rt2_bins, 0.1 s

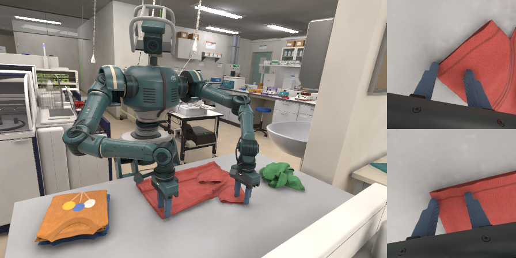R 488 -157 818, 1 2 -100, -100 0 -1, 41. L 567 139 816, 1 0 -100, -100 1 -1, 40. Base. Camera 1056 -455 1292, -79 55 -27, 56 83 6

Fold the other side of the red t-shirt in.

0 128 128 127 129 127 128 168 128 128 127 128 128 128 161 128 128 128
